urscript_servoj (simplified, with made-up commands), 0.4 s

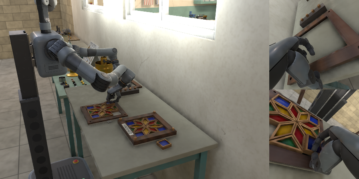R joints 36 48 -51 102 97 -101 -106, 399 -162 848, -8 1 -100, -94 34 8, 0, tips 17 38 107, 25 54 108, 6 45 64, -13 42 57. L joints 43 41 -30 55 92 -77 -80, 628 294 848, 1 -2 -100, -14 99 -2, 28, tips 17 -16 108, 27 -77 109, 6 -44 75, -13 -40 67. Torso joints 710. Base. Camera -137 -1606 1547, 41 84 -37, 90 -44 -2
right: servoj([0.6260, 0.8358, -0.8926, 1.7761, 1.6915, -1.7597, -1.8425])
right: rq_move(255)
right: set_thumb([0.017, 0.038, 0.107])
right: set_index([0.025, 0.054, 0.108])
right: set_middle([0.006, 0.045, 0.064])
right: set_ring([-0.013, 0.042, 0.057])
left: servoj([0.7435, 0.7238, -0.5247, 0.9652, 1.6027, -1.3499, -1.4031])
left: rq_move(182)
left: set_thumb([0.017, -0.016, 0.108])
left: set_index([0.027, -0.077, 0.109])
left: set_middle([0.006, -0.044, 0.075])
left: set_ring([-0.013, -0.040, 0.067])
set_torso([0.710])
set_base([0.000, 0.000, 0.0000])

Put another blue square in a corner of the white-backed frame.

right: servoj([0.6231, 0.8188, -0.9061, 1.7469, 1.6730, -1.7490, -1.8619])
right: set_thumb([0.019, 0.044, 0.104])
right: set_index([0.025, 0.049, 0.106])
right: set_ring([-0.013, 0.041, 0.057])
left: servoj([0.7422, 0.7248, -0.5244, 0.9681, 1.6027, -1.3494, -1.4018])
left: set_index([0.026, -0.076, 0.109])
left: set_ring([-0.013, -0.040, 0.066])
